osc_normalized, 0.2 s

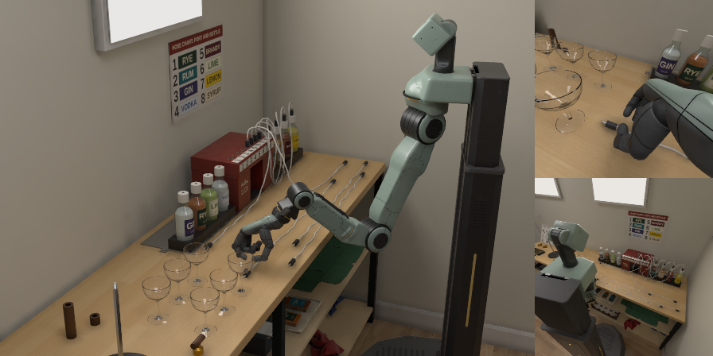R 587 365 38, 7 43 -90, 99 -16 0, 7, tips 22 37 129, 24 75 130, 8 52 90, -13 48 80. Base. Camera 155 2368 1125, 17 -91 -37, -98 -19 0

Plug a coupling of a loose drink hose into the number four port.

[0.003, 0.002, -0.112, 0.001, 0.001, -0.012, 0.88, 0.000, 0.000, 0.000, 0.000, 0.000, 0.000, 0.000, 0.000, 0.000, 0.000, 0.000, 0.000, 0.000, 0.000, 0.000]
